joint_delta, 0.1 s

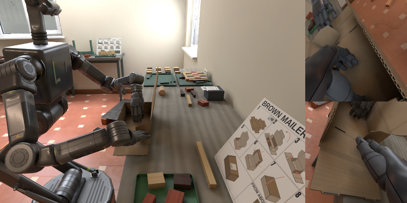R joints 23 39 -13 94 82 -79 -59, 454 -241 776, 5 16 -99, 30 94 17, 30, tips 55 104 74, 26 143 97, 4 153 102, -18 145 97, -39 121 88. L joints 42 24 -41 99 67 -81 -45, 442 45 797, 7 -1 -100, 1 100 -1, 70, tips 14 -3 124, 21 -88 125, 4 -89 125, -13 -89 122, -27 -88 109. Torso joints 252. Base. Camera 556 -932 1304, -2 92 -39, 100 1 -2

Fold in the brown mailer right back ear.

R432504506621431552632501t500500500i502500500m500500500r500500500l500502497 L495500495494493504496499t502498501i500498500m500499500r500500500l499497499
